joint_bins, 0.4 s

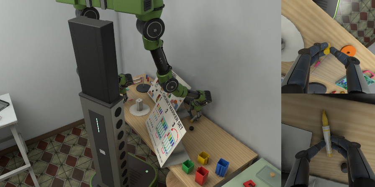R joints 37 12 52 35 -85 54, 418 -393 18, 0 0 -100, -18 -98 0, 10, tips 0 -14 145, 12 13 147, -12 14 146. L joints -28 -17 87 -32 -95 -50, 279 181 40, 0 0 -100, -13 99 0, 4, tips 0 11 145, 12 -9 147, -12 -12 146. Torso joints 804. Base. Camera -912 -845 1169, 68 48 -56, 56 -83 -3

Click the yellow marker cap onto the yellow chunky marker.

141 95 212 115 99 151 0 128 128 128 128 128 128 128 128 128 144 116 167 153 115 169 0 128 126 126 128 130 126 128 130 127 128 128 128 128
